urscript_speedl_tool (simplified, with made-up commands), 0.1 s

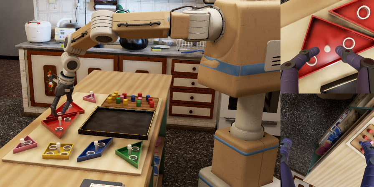R 329 258 1611, 0 100 0, -88 0 -47, 126, tips 0 -74 146, 0 74 147. L -321 517 1304, -26 96 15, 49 0 87, 29, tips 0 23 146, 0 -22 147. Base. Camera 1430, 1 31 95, 100 -3 0

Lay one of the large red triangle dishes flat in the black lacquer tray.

right: speedl(in_tool([0.000, 0.000, 0.000, 0.00, 0.00, 0.00]), a=5)
right: rq_move(0)
right: set_thumb([0.000, 0.000, 0.000])
right: set_index([0.000, 0.000, 0.000])
left: speedl(in_tool([-0.017, 0.007, 0.048, 0.00, 0.00, 0.00]), a=5)
left: rq_move(210)
left: set_thumb([0.000, -0.061, -0.003])
left: set_index([0.000, 0.054, -0.001])
set_base([0.000, 0.000, 0.00])
